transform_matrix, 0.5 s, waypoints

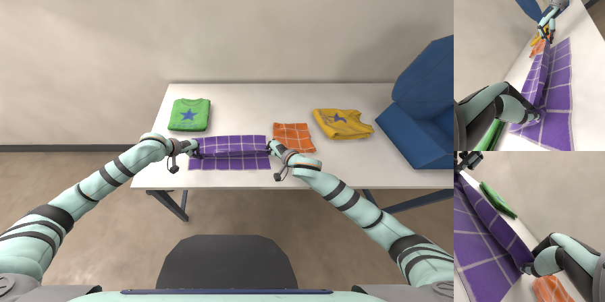R 507 -172 38, 43 17 -89, 82 33 46, 0, tips 12 32 105, 14 43 105, 6 38 53. L 482 125 41, 12 -12 -99, -70 70 -17, 0, tips 14 -33 106, 14 -44 106, 5 -38 53. Base. Head 0 48. Camera 132 0 565, 58 0 -82, 0 -100 0
right matrix: -0.375 0.821 0.430 0.507 0.927 0.333 0.172 -0.172 -0.002 0.463 -0.886 0.038; gripper: 0.000; thumb: 0.012 0.032 0.105; index: 0.014 0.043 0.105; middle: 0.006 0.038 0.053
left matrix: -0.707 -0.697 0.118 0.482 -0.707 0.697 -0.118 0.125 0.000 -0.167 -0.986 0.041; gripper: 0.000; thumb: 0.014 -0.033 0.106; index: 0.014 -0.044 0.106; middle: 0.005 -0.038 0.053
base: 0.000 0.000 0.000
head: -0.001 0.836

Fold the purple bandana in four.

right matrix: -0.346 0.795 0.498 0.503 0.938 0.294 0.183 -0.171 -0.001 0.530 -0.848 0.035; thumb: 0.015 0.057 0.094; index: 0.019 0.019 0.094
left matrix: -0.622 -0.738 0.261 0.477 -0.782 0.595 -0.183 0.126 -0.020 -0.318 -0.948 0.038; thumb: 0.015 -0.059 0.094; index: 0.019 -0.019 0.094
